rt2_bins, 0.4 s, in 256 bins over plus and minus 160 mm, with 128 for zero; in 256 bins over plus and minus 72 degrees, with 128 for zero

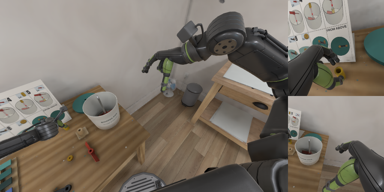R 394 -135 395, 0 39 -92, 95 28 12, 96, tips 15 -12 123, 24 105 124, 6 106 125, -10 40 66, -22 39 59. L 525 385 58, 34 -7 -94, -56 -81 -14, 37, tips 15 -22 124, 23 -74 125, 6 -73 125, -10 -40 65, -21 -39 59. Base. Camera 101 -20 622, 68 -18 -71, -25 -97 0

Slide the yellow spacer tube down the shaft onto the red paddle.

0 128 128 128 128 128 128 0 128 128 128 128 128 128 128 128 128 128 128 128 128 128 128 127 128 115 128 128 128 155 128 128 128 129 128 128 128 128 129 128 128 128 128 128 128 128 128 128
